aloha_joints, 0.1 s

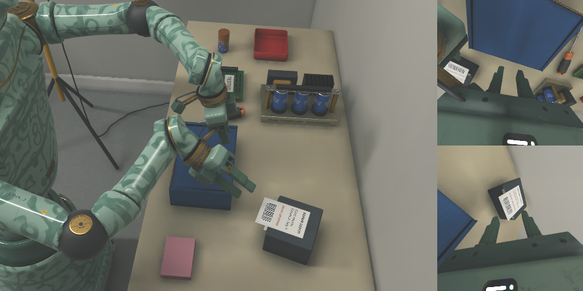R joints 90 20 -84 90 58 -107 36, 677 -106 130, 80 -23 -56, 50 -25 83, 48. L joints 107 9 -88 67 117 -108 -83, 624 37 160, 24 2 -97, -9 100 0, 28. Torso joints 267. Base. Camera 645 -707 951, -3 66 -75, 100 8 3
[1.869, 0.154, -1.530, 1.161, 2.039, -1.887, -1.440, 0.25, 1.571, 0.342, -1.475, 1.577, 1.014, -1.865, 0.631, 0.44, 0.267, 0.000, 0.000, 0.000]

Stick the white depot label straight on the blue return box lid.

[1.858, 0.156, -1.502, 1.156, 2.005, -1.877, -1.555, 0.25, 1.574, 0.321, -1.513, 1.498, 0.962, -1.786, 0.513, 0.44, 0.267, 0.000, 0.000, 0.000]
